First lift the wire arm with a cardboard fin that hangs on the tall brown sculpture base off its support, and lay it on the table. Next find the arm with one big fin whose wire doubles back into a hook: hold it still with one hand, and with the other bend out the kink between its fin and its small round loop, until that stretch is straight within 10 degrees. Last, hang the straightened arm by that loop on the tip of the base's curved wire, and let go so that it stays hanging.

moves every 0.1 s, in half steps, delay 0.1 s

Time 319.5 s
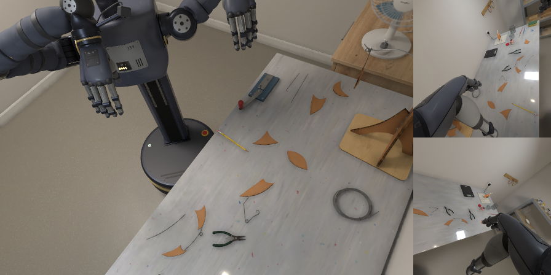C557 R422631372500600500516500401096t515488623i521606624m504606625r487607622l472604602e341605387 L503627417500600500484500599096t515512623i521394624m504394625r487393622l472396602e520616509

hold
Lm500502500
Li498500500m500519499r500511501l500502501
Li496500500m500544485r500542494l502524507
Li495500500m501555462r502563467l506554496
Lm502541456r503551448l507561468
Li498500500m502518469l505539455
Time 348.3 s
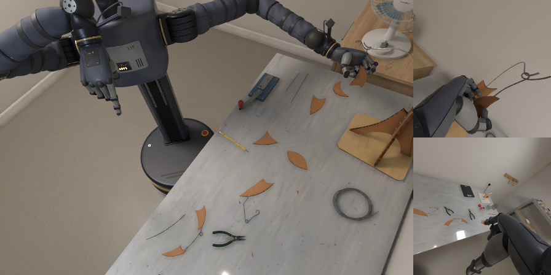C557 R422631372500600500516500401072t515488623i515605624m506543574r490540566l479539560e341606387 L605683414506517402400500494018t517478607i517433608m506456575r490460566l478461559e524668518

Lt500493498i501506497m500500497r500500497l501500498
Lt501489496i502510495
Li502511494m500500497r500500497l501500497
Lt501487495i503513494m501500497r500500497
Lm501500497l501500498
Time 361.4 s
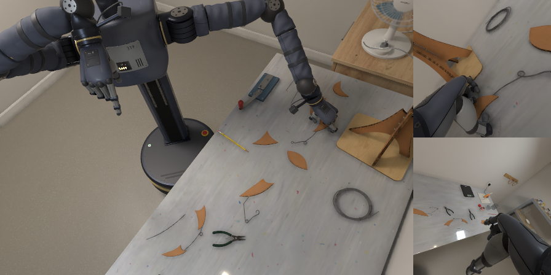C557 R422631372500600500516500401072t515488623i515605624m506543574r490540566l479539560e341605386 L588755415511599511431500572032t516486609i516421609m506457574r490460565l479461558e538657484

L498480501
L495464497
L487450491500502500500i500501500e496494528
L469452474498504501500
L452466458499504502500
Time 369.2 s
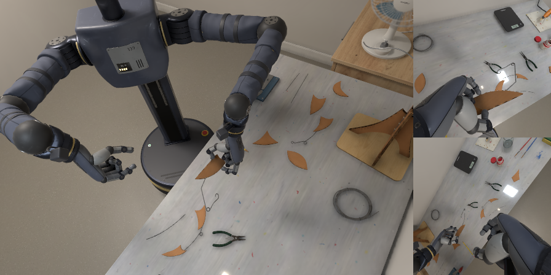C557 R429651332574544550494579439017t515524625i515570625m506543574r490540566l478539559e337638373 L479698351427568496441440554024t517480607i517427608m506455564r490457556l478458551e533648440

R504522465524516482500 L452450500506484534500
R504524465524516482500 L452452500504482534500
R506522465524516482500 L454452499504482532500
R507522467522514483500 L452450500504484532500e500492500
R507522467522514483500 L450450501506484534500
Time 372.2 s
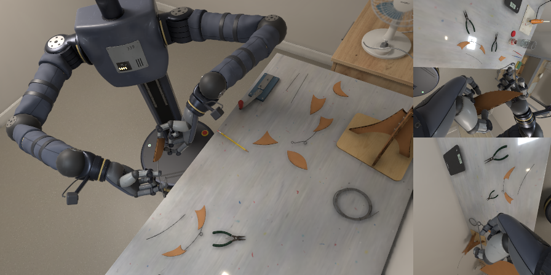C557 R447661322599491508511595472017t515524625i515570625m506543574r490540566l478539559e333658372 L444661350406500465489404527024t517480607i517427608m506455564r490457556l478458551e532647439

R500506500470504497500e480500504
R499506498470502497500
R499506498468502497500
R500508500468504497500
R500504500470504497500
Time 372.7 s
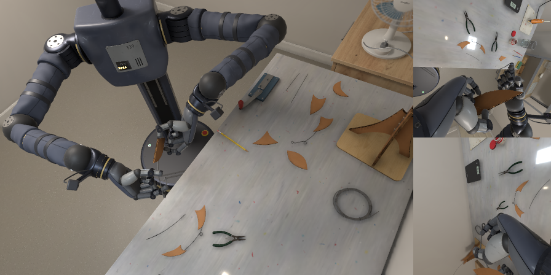C557 R447662322599491508512585449018t516524625i515570625m506543574r490540566l478539559e329659373 L443662351406500465489404527024t518480607i517427608m506455564r490457556l478458551e532646439

R499502498470502499500
R499500498472502498500t495501499
R499498498472502498500t494502499
R499498496472504498500t493503499
R499496496472504498500t492503499
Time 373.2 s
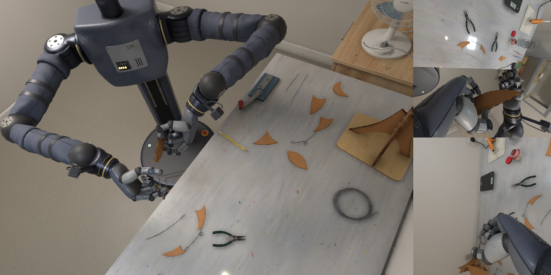C557 R447662321599491508512566426020t520522625i515570625m506543574r490540566l478539559e326659373 L443662350406500465489404527024t518480607i517427608m506455564r490457556l478458551e532646439

R499498496472502498500t491503499i501499500
R501498496472502498500t490503499
R501496496472504496500t490504499
R499496496472504496500t490504499i501498500
R499496496472502498500 Lt498487496i502514495m500500499
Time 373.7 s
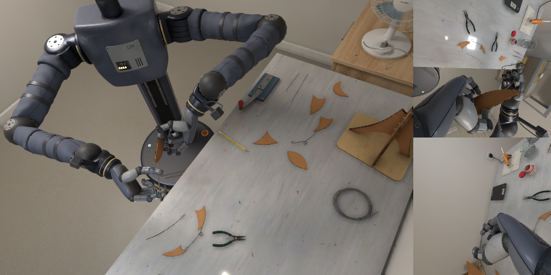C557 R447660320599491508511546412018t517523624i515571626m506543574r490540566l478539559e326663374 L443662350406500465489404527024t518479607i517427608m506455564r490457556l478458551e532646439

R499498496472502498500t491503499
R499498496477504499500t491503499
R499500496483504499500
R499502498491502499500i501497499
hold
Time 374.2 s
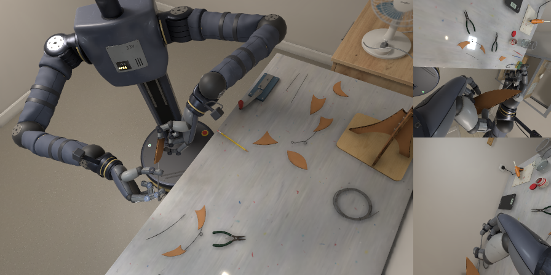C557 R447659320599491508510528405018t515524625i515571626m506543574r490540566l478539559e327671375 L443662350407500465489404527023t518479607i516426608m506455563r490457556l478458551e532646439

hold
hold
R500500500500500500500t491502498 Lt497488496i503515494
hold
hold
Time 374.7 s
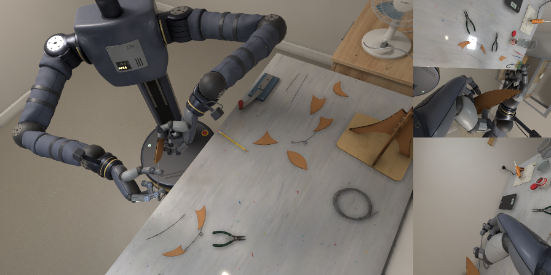C557 R447659320599490508510528405017t515525624i515570625m506543574r490540566l478539559e327671375 L443662350406500465489404527023t518479607i516426608m506455563r490457556l478458551e532646439

Ri500498500
Rt492498499i500502500
R499504498502500501500t492496499i500503500
R499504496509500501500t492495500i501504501
R497504497517500501500t493495500
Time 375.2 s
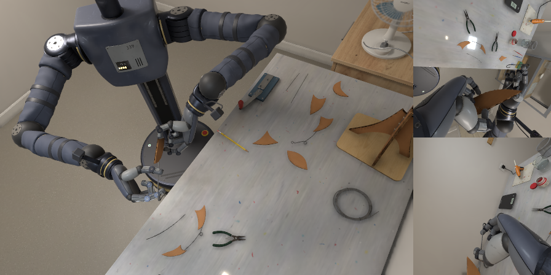C557 R447658320599491508510530405020t513522624i515572625m506543574r490540566l478539559e327670375 L443662350407500464489404527023t518479607i516426608m506455563r490457556l478458551e532646439

R497502497526498503500t494496500i501503500
R493498498530498503500i500502500
R489498499528498504500t497498500
R477500499521498502500t500499500 L502500501498500499500
R460502498513498500500t502500500e466468506 L507500504499498496500
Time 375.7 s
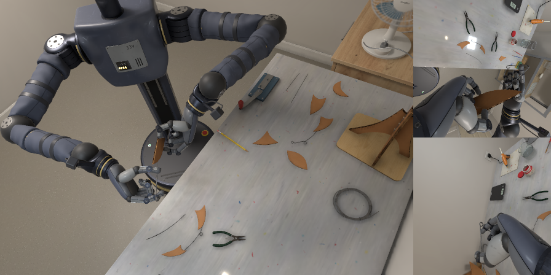C557 R445659319599491507511552415027t508517624i516575626m506543574r490540566l478539559e325661374 L444661350407500465489404527023t517479607i517426608m506455563r490457556l478458551e532646439

R444504496506498500500t503501500e455478511 L527498513500492492500
R438504494t504501500i499499499e449496518 L549496525498488486500
R438504496t504501500 L572492537496482478500
R441506499i500499500 L589492544496478474500
R453502498t502501500 L598490546498474471500
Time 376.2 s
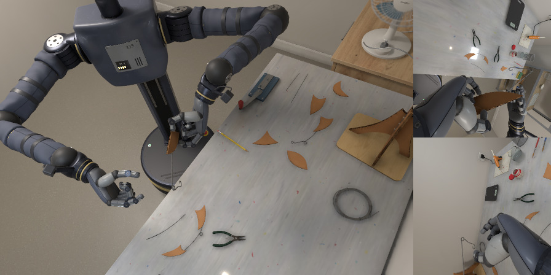C557 R430660318599490507511555418025t513518624i515574625m506543574r490540566l478539559e314658377 L456661356412511454474407528023t515479607i517427608m506455563r490457556l478458551e535644448

R470502497 L598492546498474471500
R485502498 L597492544498474471500
L599492543497474470500
L599492543497474470500
L597490544498474471500
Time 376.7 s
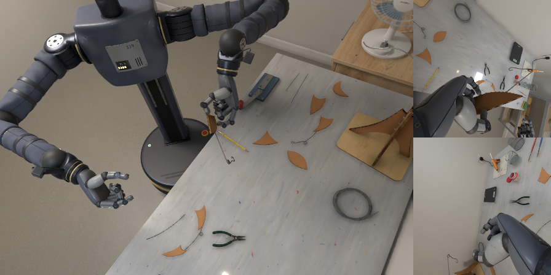C557 R424661318599490508512555418025t515519624i515574626m506543574r490540566l478539559e308659380 L484659366431530434445419521023t515479607i517427608m506455563r490457556l478458551e539647469

L595492544498474471500t502487496i502515493
L597492544497474470500
L595494544497474470500
L595494544497474470500e490526549
L589494550498474471500e487528548
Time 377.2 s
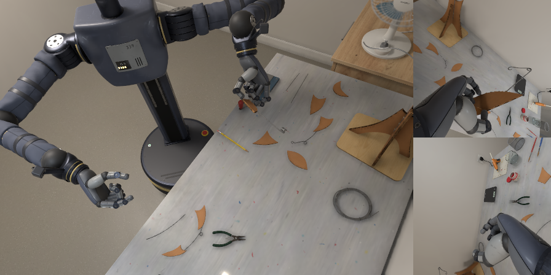C557 R424661318599490508512555417025t515519624i515574626m506543574r490540566l478539559e308659380 L511658377458543420422438507024t515480607i517427608m506455563r490457556l478458551e538652485

L581492555496474472500e485532548
L571494562495474470500e482530551
R498500501 L563496569497474470500e479528554
L559494572498474471500
L559494572498474471500
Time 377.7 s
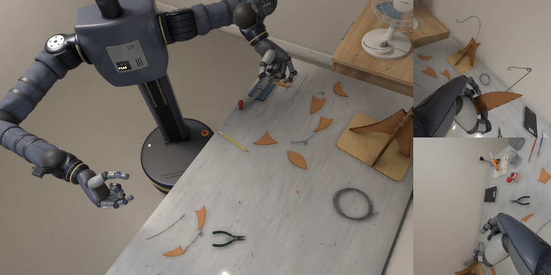C557 R424660318599490508512555417025t515519624i515574626m506543574r490540566l478539559e308660380 L532656393491546412409461489024t515480607i517427608m506455563r490457556l478458551e534660499

L561496569498472471500
L561496569496474472500
L559496570496474472500t502486495
L559496570497474470500e460524554
L559496570497474470500e458524548
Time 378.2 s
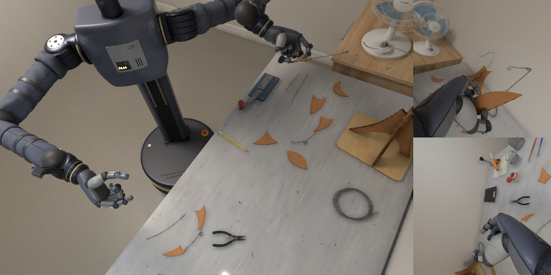C557 R424661318599490508512555417025t515519624i515574626m506543574r490540566l478539559e308660380 L550655412524541412407485467024t516480607i517427608m506455563r490457556l478458551e525666516

L561496569496474472500e456522547
L559498570496474474500i501514494
L556500569496476474500
L551500566497480478500
L546500561497484482500
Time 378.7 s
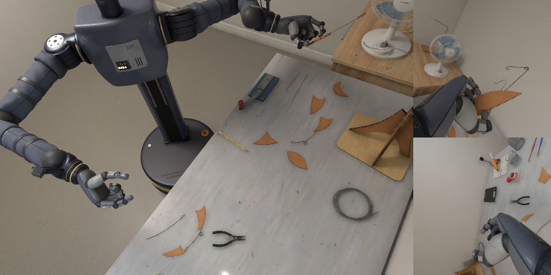C557 R424661318599490508512555417025t515519624i515574626m506543574r490540566l478539559e308659380 L567654431552529420415506447024t517480607i517427608m506455563r490457556l478458551e514672528

L534502548498488488500
L523502533498492492500
L512500517
hold
hold
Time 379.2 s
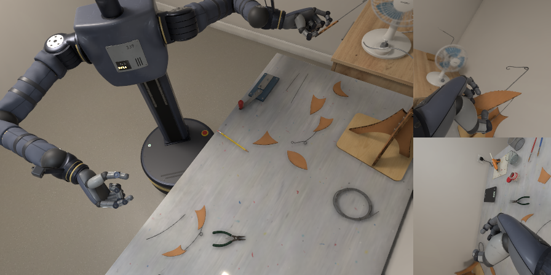C557 R424661318599490508512555417025t515519624i515574626m506543574r490540566l478539559e308659380 L575654440560523423420512441024t517480607i516427608m506455563r490457556l478458551e506675534

hold
R500502500 L500502500
R500512500e500508500 L500512500e501514498
R500526500e500524500 L500526500e501530498
R500540500e500538500 L500540500e500540500
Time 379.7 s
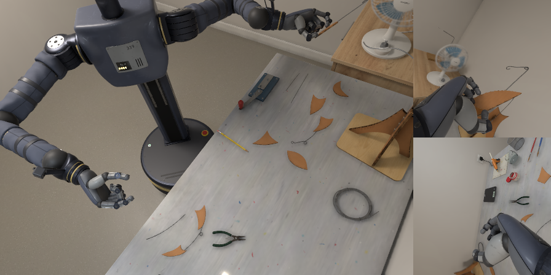C557 R424663318599490508512555417025t515519624i515574626m506543574r490540566l478539559e308660380 L574656440560523423420512441024t517480607i516427608m506455563r490457556l478458551e506676534

R500550500e500546500 L500550500e498544501
R500552500e500550500 L500552500e498548501
R500548500e500548500 L498548501e500546500
R500546500e500546500 L498544501e500546500
R500546500e500546500 L500546500502500499500e500546500
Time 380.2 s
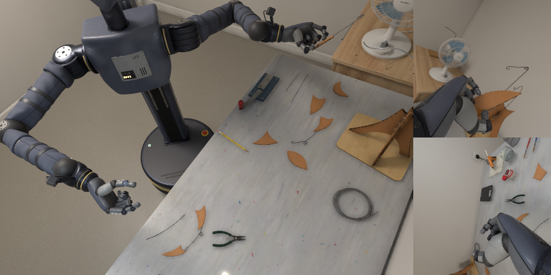C557 R424675318599490508512555417025t515519624i515574626m506543574r490540566l478539559e308672380 L574669440560523423420512441024t517480607i516427608m506455563r490457556l478458551e506688534

R500544500e500544500 L500544500e500544500
R500542500e500542500 L500542500e500542500
R500538500e500540500 L500538500e502542499
R500530500e500538500 L500530500e505540496
R500516500e500522500 L500516500e504524499
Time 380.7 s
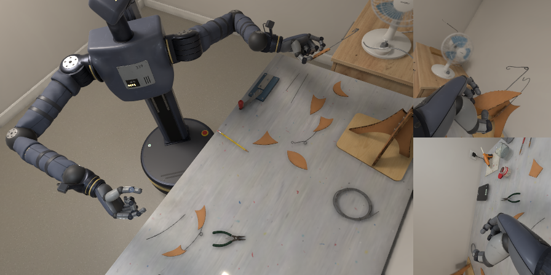C557 R424687318599490508512555417025t515519624i515574626m506543574r490540566l478539559e308684380 L574680440560524423420512441024t517480607i516427608m506455563r490457556l478458551e506700534

Re500508500
hold
hold
hold
L501500498502500501500
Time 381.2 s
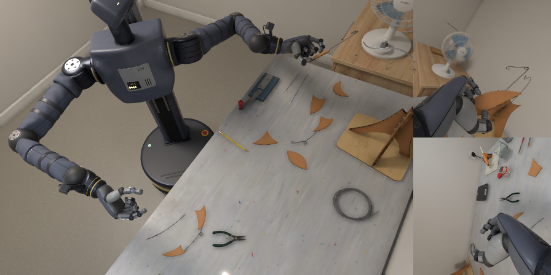C557 R424688318599490508512555417025t515519624i515574626m506543574r490540566l478539559e308687380 L574681440560523423420512441024t517480607i516427608m506455563r490457556l478458551e507703534

L505500496505500503500
L509500495507502504500
L511498495509502503500
L509498495509502501500i502513495
L507500496507502502500
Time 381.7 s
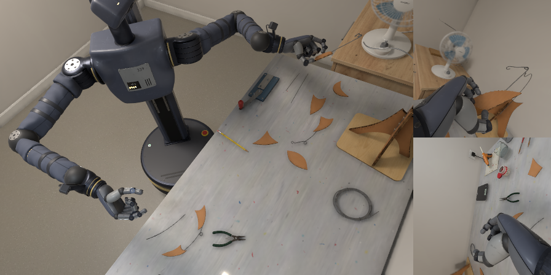C557 R424688318599490508512555417025t515519624i515574626m506543574r490540566l478539559e308687380 L576681439559529424419514443024t517480607i517427608m506455563r490457556l478458551e508700533

hold
hold
hold
L502502499502500499500
L505506496504500501500
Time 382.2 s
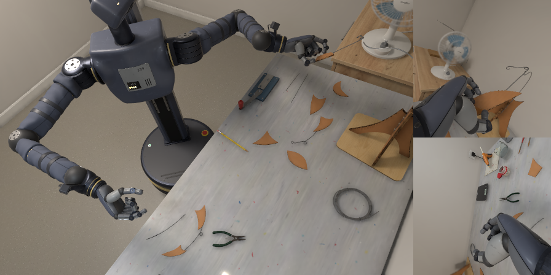C557 R424688318599490508512555417025t515519624i515574626m506543574r490540566l478539559e308687380 L577681438558532425419515444024t517480607i517427608m506455563r490457556l478458551e509699533

L506510494
L508514493
L512514492497500497500
L512514490496500495500
L511512488494500494500
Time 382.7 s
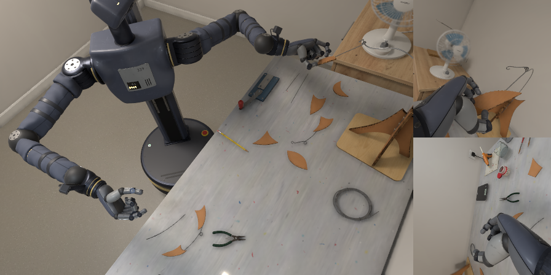C557 R424688318599490508512555417025t515519624i515574626m506543574r490540566l478539559e308687380 L579684437558532425419516444024t517480607i517427608m506455563r490457556l478458551e510699532

L511512488494500494500
L511514488492500494500
L509514489492500494500
L509512489491500492500
L511512488493500492500
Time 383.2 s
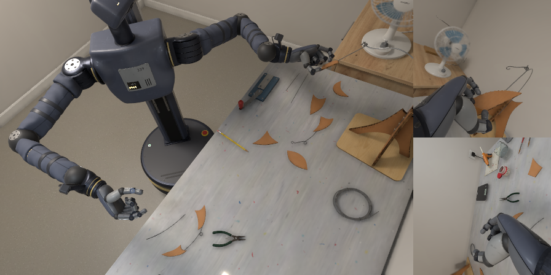C557 R424688318599490508512555417025t515519624i515574626m506543574r490540566l478539559e308687380 L582688433560523423420517443024t517480607i517427608m506455563r490457556l478458551e511702530

L513512488494500494500
L513512488492500494500
L511512488491500492500
L511510488491500492500
L511510488491500492500
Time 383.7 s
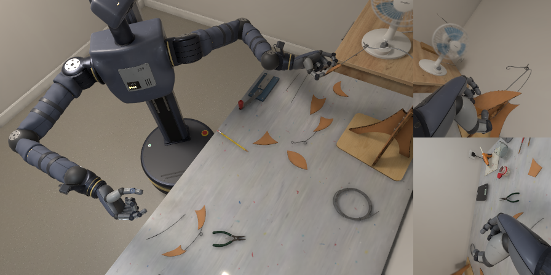C557 R424688318599490508512555417025t515519624i515574626m506543574r490540566l478539559e308687380 L586690430561513422421518441024t517480607i517427608m506455563r490457556l478458551e513706527

L513510488492500494500
L513508488492500494500e505524482
L512508486494500494500e502530480
L512508486494500494500e502532479
L513506488494500494500e502528480
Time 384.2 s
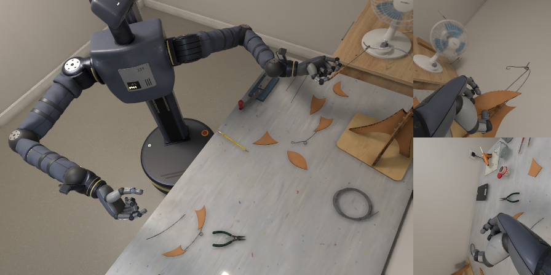C557 R424688318599490508512555417025t515519624i515574626m506543574r490540566l478539559e308687380 L589692426561504421422519440024t517480607i517427608m506455563r490457556l478458551e514712522

L510506491494500495500e502520485
L508504491497502497500
hold
hold
hold
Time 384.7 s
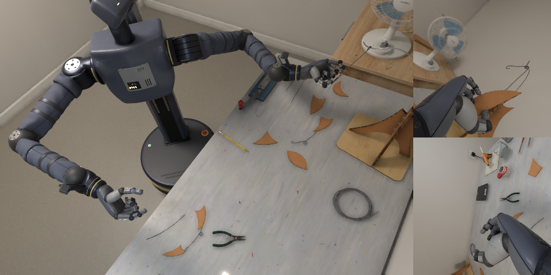C557 R424688318599490508512555417025t515519624i515574626m506543574r490540566l478539559e308687380 L591693424561500421422519440024t517480607i517427608m506455563r490457556l478458551e515716519

Lt500492498i501507498
Lt499500500i500501500
Lt500502500i500499500
Lt499503500i500497500
Lt499504500i499495500
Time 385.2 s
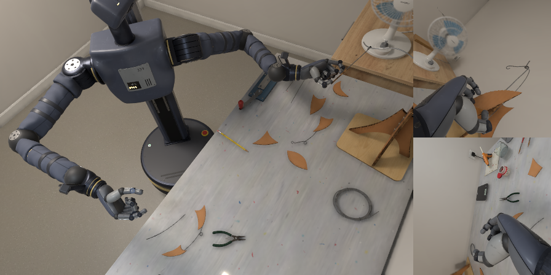C557 R424688318599490508512555417025t515519624i515574626m506543574r490540566l478539559e308687380 L591693424561500421422519440025t517481607i517427608m506455563r490457556l478458551e515716519

Lt499506503i499493503m500501505r500502503l501502502
Lt499504502m500502507r500501503l500501503
Lm500502507r500502506l501502506
Lm500500506r500501504
Lm500500504r500500502l500500503
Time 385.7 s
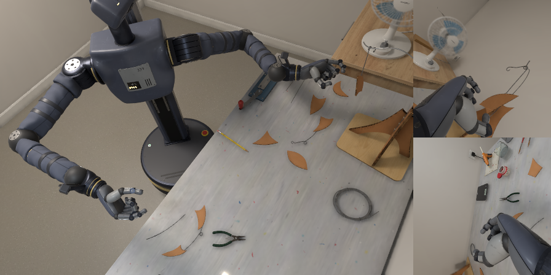C557 R424688318599490508512555417025t515519624i515574626m506543574r490540566l478539559e308687380 L591693424561500421422519440033t515487609i515420611m506457570r490459561l478461556e515716519

L499500502m500500503r500500502l500500502
L497498503r500500502
L489496512501500502500
L477494528504498505500r500500502l501500501
L463492543507498508500
